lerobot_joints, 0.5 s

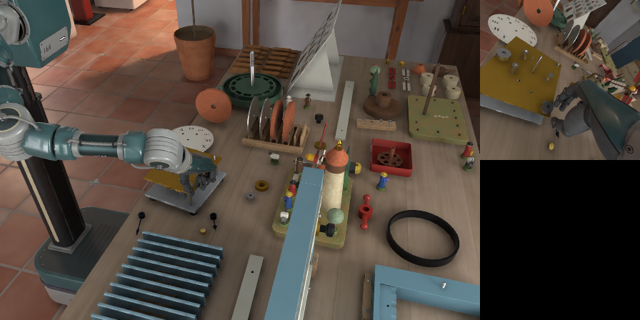R joints 62 46 -64 63 103 -66 -63, 625 -247 897, 0 0 -100, 37 93 -1, 19, tips 15 30 124, 24 64 126, 6 63 125, -10 40 66, -22 39 59. Torso joints 732. Base. Camera 952 -994 1622, -21 76 -62, 97 25 -2
{"j1.pos": 62.1, "j2.pos": 46.5, "j3.pos": -64.0, "j4.pos": 63.3, "j5.pos": 103.1, "j6.pos": -66.5, "j7.pos": -63.1, "grip.pos": 19, "thumb_x.pos": 15.2, "thumb_y.pos": 30.0, "thumb_z.pos": 124.3, "index_x.pos": 24.0, "index_y.pos": 63.8, "index_z.pos": 125.6, "middle_x.pos": 6.5, "middle_y.pos": 63.3, "middle_z.pos": 125.1, "ring_x.pos": -9.8, "ring_y.pos": 40.5, "ring_z.pos": 66.3, "little_x.pos": -21.6, "little_y.pos": 38.6, "little_z.pos": 59.3, "t1.pos": 732.1, "forward.pos": 0.0, "left.pos": 0.0, "turn_left.pos": 0.0}

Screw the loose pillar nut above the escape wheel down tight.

{"j1.pos": 60.5, "j2.pos": 48.9, "j3.pos": -63.8, "j4.pos": 68.4, "j5.pos": 102.6, "j6.pos": -64.9, "j7.pos": -60.8, "grip.pos": 30, "thumb_x.pos": 15.2, "thumb_y.pos": 25.0, "thumb_z.pos": 124.3, "index_x.pos": 24.0, "index_y.pos": 68.8, "index_z.pos": 125.6, "middle_x.pos": 6.5, "middle_y.pos": 69.3, "middle_z.pos": 125.1, "ring_x.pos": -9.8, "ring_y.pos": 40.5, "ring_z.pos": 66.6, "little_x.pos": -21.4, "little_y.pos": 38.6, "little_z.pos": 59.2, "t1.pos": 732.1, "forward.pos": 0.0, "left.pos": 0.0, "turn_left.pos": 0.0}
